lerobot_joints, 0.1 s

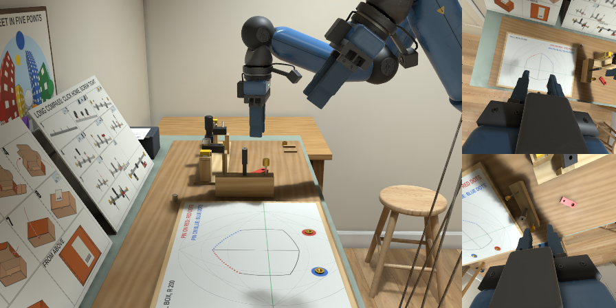R joints -17 22 89 0 -112 27, 541 -79 167, 0 0 -100, -18 -98 0, 32. L joints 10 -1 145 6 -108 -6, 457 257 320, 59 0 -81, 0 -100 0, 40. Torso joints 826. Base. Camera 574 1010 475, 3 -95 -32, -100 -3 -1
{"right_j1.pos": -16.5, "right_j2.pos": 22.4, "right_j3.pos": 89.0, "right_j4.pos": 0.1, "right_j5.pos": -111.6, "right_j6.pos": 26.7, "right_grip.pos": 34, "left_j1.pos": 9.5, "left_j2.pos": -0.9, "left_j3.pos": 144.6, "left_j4.pos": 5.9, "left_j5.pos": -107.7, "left_j6.pos": -5.7, "left_grip.pos": 42, "t1.pos": 825.9, "forward.pos": 0.0, "left.pos": 0.0, "turn_left.pos": 0.0}

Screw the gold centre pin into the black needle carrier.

{"right_j1.pos": -19.3, "right_j2.pos": 21.3, "right_j3.pos": 90.1, "right_j4.pos": 0.0, "right_j5.pos": -111.5, "right_j6.pos": 12.0, "right_grip.pos": 34, "left_j1.pos": 9.5, "left_j2.pos": -0.9, "left_j3.pos": 144.6, "left_j4.pos": 5.9, "left_j5.pos": -107.7, "left_j6.pos": -5.7, "left_grip.pos": 42, "t1.pos": 825.9, "forward.pos": 0.2, "left.pos": 0.0, "turn_left.pos": 0.0}
